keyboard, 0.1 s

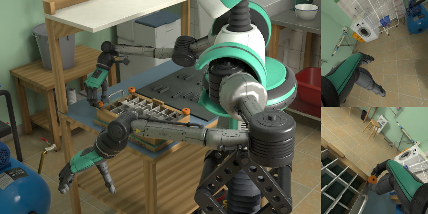R -276 936 1828, 0 100 1, -58 0 -82, 23, tips 16 27 125, 23 66 125, 6 66 125, -10 40 64, -21 39 58. L -200 764 1031, 0 100 0, 98 0 -22, 96, tips 15 12 123, 21 -106 124, 4 -106 125, -13 -107 122, -28 -104 102. Base. Camera 1833, -1 47 88, 100 3 0

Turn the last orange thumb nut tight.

R> e8 x15 middle 0 -2 -1 ring 0 0 -2 little 0 0 -1
